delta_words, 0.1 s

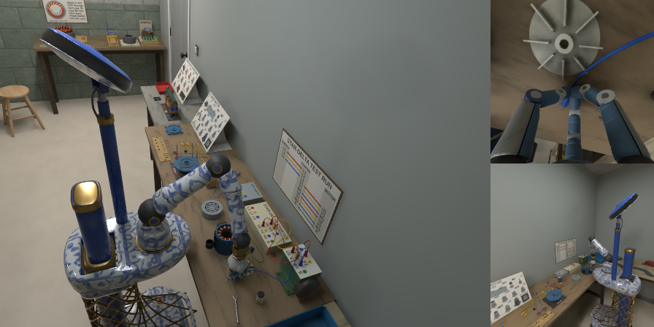R 104 1286 876, 0 100 0, 30 0 -95, 0, tips 0 -8 143, 5 2 142, -4 8 143. Base. Camera 1302, 7 59 80, 99 -11 0

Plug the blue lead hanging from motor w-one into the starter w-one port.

R right 0t500505498i493497497m506493496 B500500500
